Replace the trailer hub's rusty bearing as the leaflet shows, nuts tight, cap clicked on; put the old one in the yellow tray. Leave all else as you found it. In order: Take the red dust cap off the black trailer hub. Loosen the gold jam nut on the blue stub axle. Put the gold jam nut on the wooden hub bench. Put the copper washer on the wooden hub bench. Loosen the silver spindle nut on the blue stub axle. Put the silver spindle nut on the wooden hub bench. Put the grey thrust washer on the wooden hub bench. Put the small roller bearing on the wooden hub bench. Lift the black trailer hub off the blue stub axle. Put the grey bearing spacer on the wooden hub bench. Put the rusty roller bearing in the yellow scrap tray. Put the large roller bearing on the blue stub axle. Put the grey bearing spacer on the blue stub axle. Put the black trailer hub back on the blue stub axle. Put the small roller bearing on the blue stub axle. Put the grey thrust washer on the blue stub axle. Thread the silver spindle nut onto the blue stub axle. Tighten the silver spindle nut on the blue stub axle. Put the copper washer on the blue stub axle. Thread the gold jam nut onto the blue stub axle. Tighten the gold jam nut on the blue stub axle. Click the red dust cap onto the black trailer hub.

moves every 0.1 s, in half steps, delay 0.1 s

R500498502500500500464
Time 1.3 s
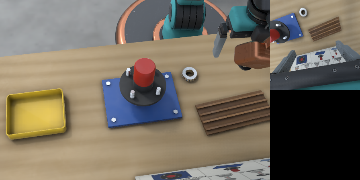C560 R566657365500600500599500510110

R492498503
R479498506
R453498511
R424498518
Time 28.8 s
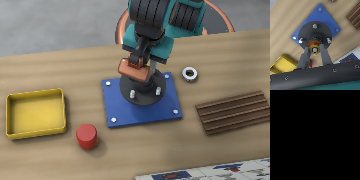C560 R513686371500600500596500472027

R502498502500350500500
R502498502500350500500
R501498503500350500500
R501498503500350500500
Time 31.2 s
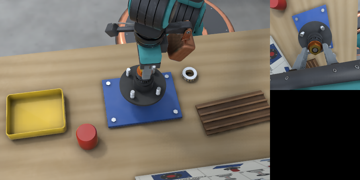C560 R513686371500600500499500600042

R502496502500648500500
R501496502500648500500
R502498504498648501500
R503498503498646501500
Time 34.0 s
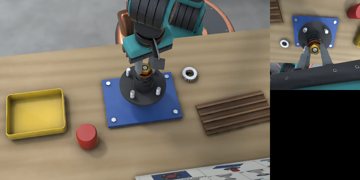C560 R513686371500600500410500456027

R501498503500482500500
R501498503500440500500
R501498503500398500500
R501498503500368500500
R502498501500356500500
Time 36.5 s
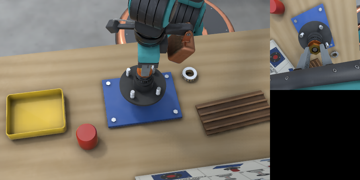C560 R513685371500600500489500599027

R501498503500360500500
R501498503500400500500
hold
hold
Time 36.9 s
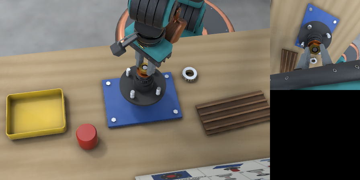C560 R513685371500600500423500563027

hold
hold
R501498502500504500515
R501498502500532500500
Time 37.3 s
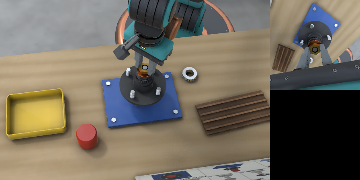C560 R513685371500600500417500556027

R501498502500566500500
R501498502500604500500
R501498501500626500500
R502498501500640500500
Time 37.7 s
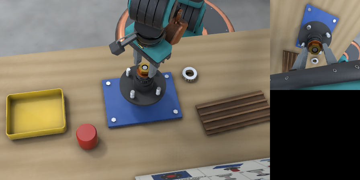C560 R513685371500600500436500577042

R501498503500644500500
R501498503500648500500
R502498504500648500500
R502496502498648500500
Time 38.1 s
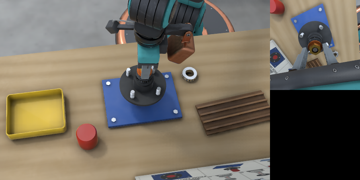C560 R513685371500600500509500600042

R501496502498648501500
R501496502498648501500
R501498502500648500500
R503498502500646500500
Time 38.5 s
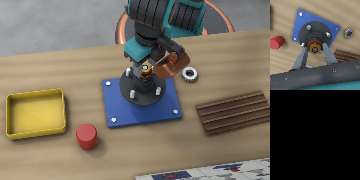C560 R513685371500600500579500561042

R501498503500646500500
R501498502500646500500
R502498502500648500500
R502498502500648500500
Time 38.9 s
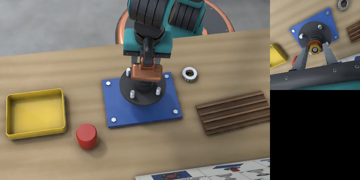C560 R513685371500600500599500485042

R501498502501648502500
R501496502501648502500
R501496501501648501500
R501498503499648502500
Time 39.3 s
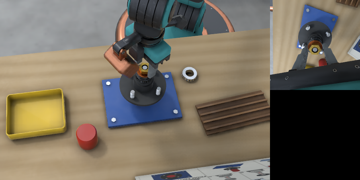C560 R513685371500600500556500417042

R501498503499646502500
R502498502500646500500
R502498502500646500500
R502498502500648500500
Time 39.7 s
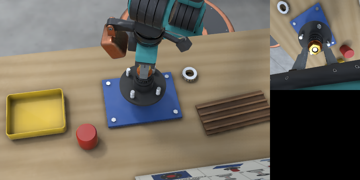C560 R513685372500600500478500402042

R501498502500646500500
R501496502500612500500
R501498501500566500500
hold
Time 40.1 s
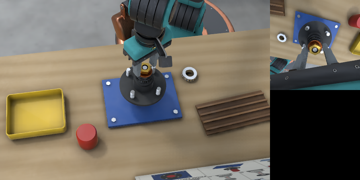C560 R513685371500600500416500446042

R501498503
hold
hold
R501496503500500500460
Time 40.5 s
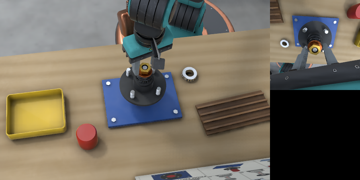C560 R513685371500600500410500456042

R501496503500500500460
R501498503500500500464
R502498501
R502498501500482500500
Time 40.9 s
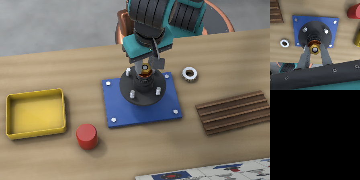C560 R513685372500600500410500456027

R502498501500440500500
R501498503500396500500
R502498501500368500500
R502498501500356500500
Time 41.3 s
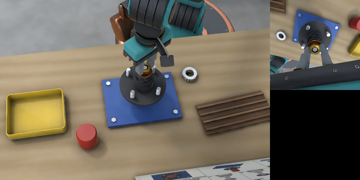C560 R513685372500600500430500429027

R501498502500352500500
R501498502500350500500
R502498501500350500500
R502498502500350500500
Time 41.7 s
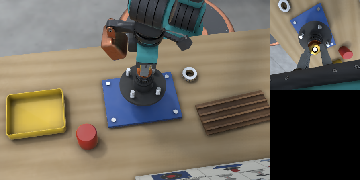C560 R513685371500600500504500400027

R502498502500350500500
R501498503500350500500
R501498503500350500500
R502498504500350500500
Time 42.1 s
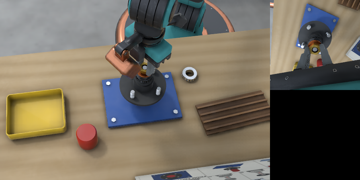C560 R513685371500600500576500435027

R502498503500350500500
R502498504500350500500
R501498504500350500500
R502498504500350500500
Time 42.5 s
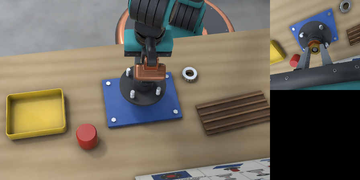C560 R513685371500600500599500513027

R501498502500350500500
R501498503500350500500
R500498503500350500500
R500498503500350500500
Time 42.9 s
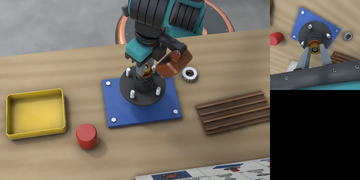C560 R513685371500600500558500582027

R501498502500348500500
R501498502500348500500
R500498502500350500500
R500498502500350500500
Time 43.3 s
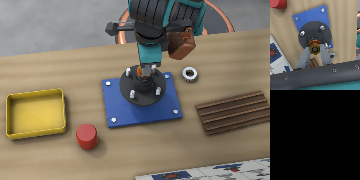C560 R513685371500600500478500597027

R501498503500360500500
R501498503500400500500
hold
R501498502500480500500
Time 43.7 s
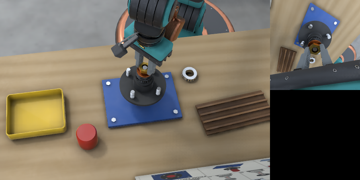C560 R513685372500600500420500560027

hold
hold
R501498502500504500515
R501498502500532500500
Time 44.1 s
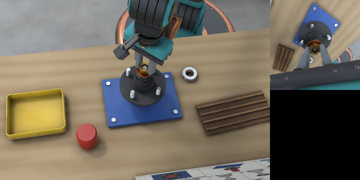C560 R513685372500600500417500556027

R501496502500566500500
R501496502500604500500
R500496503500626500500
R500498503500640500500
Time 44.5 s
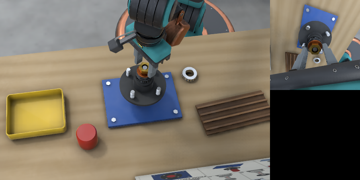C560 R513685371500600500443500582042

R501498503500646500500
R501498503500648500500
R502498502500648500500
R502498502500646500500
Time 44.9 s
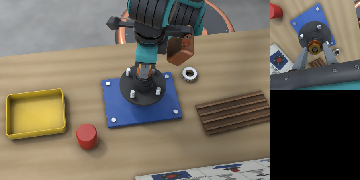C560 R513685371500600500520500598042

R501498502500646500500
R501496502498648501500
R503496503498648501500
R502496504499648502500
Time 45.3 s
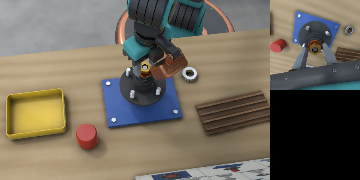C560 R513685371500600500585500553042

R503498504500648500500
R501498502500648500500
R502498502500648500500
R500498502500646500500
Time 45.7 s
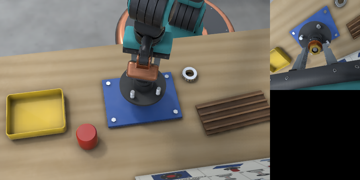C560 R513685372500600500597500474042

R501498502500646500500
R501498502500646500500
R501498501501648501500
R502496501502648501500
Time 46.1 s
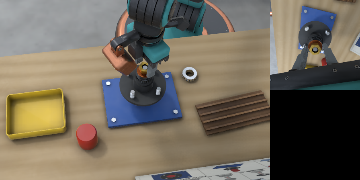C560 R513685372501600500548500412042

R502496501500648500500
R502498502500648500500
R502498502500648500500
R500498502500648500500
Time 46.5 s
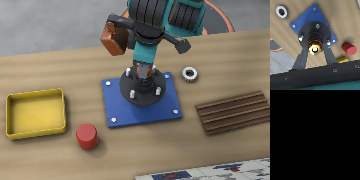C560 R513685372500600500468500405042

R501498502500644500500
R501498502500610500500
R501498501500566500500
hold
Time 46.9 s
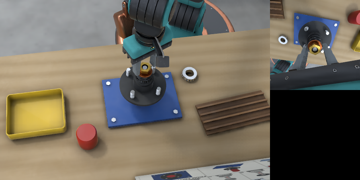C560 R513685372500600500413500451042

hold
R501496503
hold
R501496503500500500460
R501498503500500500460
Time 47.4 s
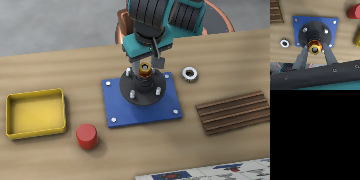C560 R513685371500600500410500457042

R501498503500500500460
R501498503500500500490
R501498503500482500490
R501498503500442500490
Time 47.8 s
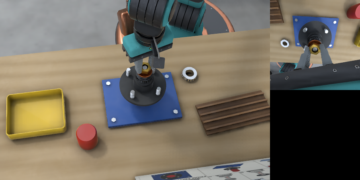C560 R513685371500600500410500457027

R501498503500398500500
R501498503500370500500
R502498501500358500500
R503498503500356500500
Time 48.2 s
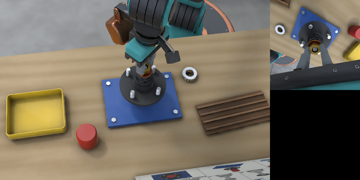C560 R513685371500600500444500417027

R502498504500354500500
R501498504500354500500
R502498502500354500500
R502498502500354500500
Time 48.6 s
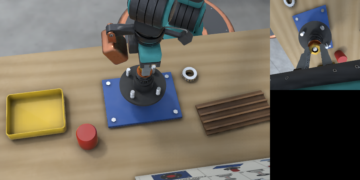C560 R513685371500600500521500402027

R501498503500354500500
R501498503500354500500
R502498504500354500500
R502498503500352500500
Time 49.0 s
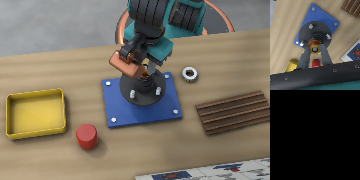C560 R513685371500600500585500448027

R502498504500352500500
R501498504500352500500
R502498504500354500500
R502498502500354500500
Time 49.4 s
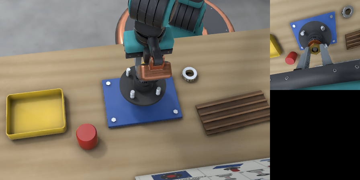C560 R513685371500600500596500526027

R501498503500354500500
R501498503500354500500
R500498503500354500500
R502496503500370500500
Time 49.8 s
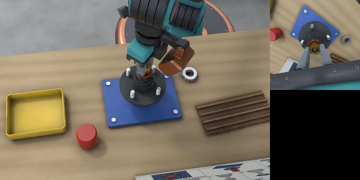C560 R513684371500600500548500588027

R502494504500412500500
R500490502
hold
R500494502500496500500
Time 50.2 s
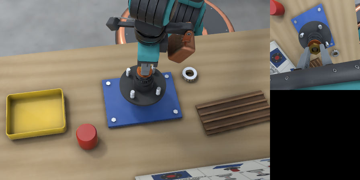C560 R513684372500600500502500600027

R502496502
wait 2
R498482504500506500500
R492468506500512500500
R470452512500522500500
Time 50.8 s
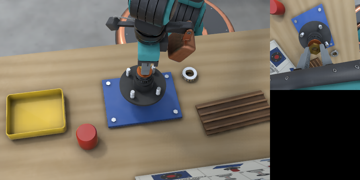C560 R513683372500600500501500600027

R445450520500532500500
R410464531500542500500
R385484538500550500500
R373514543500556500500
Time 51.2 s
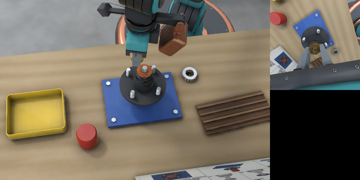C560 R505676374500600500516500599027

R373538545500560502500
R381564543501562502500
R391582539501564502500
R405600534501564502500
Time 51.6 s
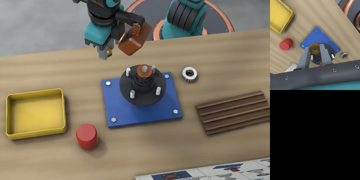C560 R485681380501600500547500588027

R420614530501562502500
R436624525500560503500
R451632521500556503500
R465636514500550503500
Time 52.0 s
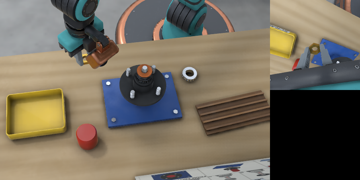C560 R471698385501600500574499567027

R479632511499544502500
R488614507500532500500
R497590505499522502500
R501558503
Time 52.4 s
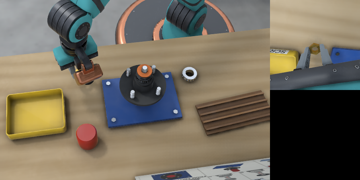C560 R466719387500600500589499546027

R501534503
R502514501
hold
hold
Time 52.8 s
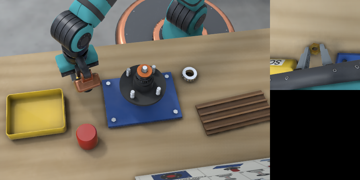C560 R466727387500600500591500542027

R502502501500500500529
hold
hold
hold
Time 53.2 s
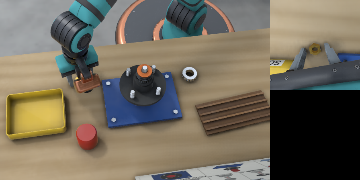C560 R466728387500600500591500542056

R501494503
R501478503
R503458503500502500500
R506422501500510500500
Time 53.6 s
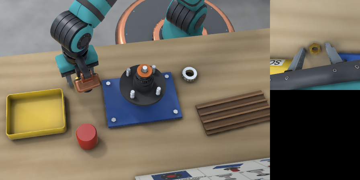C560 R466726387500600500591500542056

R512390497500522500500
R523366493500536500500
R539356490500546500500
R554358485500554500500
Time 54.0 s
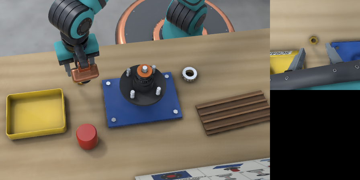C560 R468710386500600500595500530056

R567364481500558500500
R582372475500562500500
R594382472500564500500
R607396467500566500500
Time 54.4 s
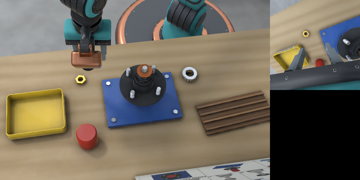C560 R478689383499600500600501498056

R616408465498566498500
R626430462500564498500
R628452461500562498500
R618486467500556500500
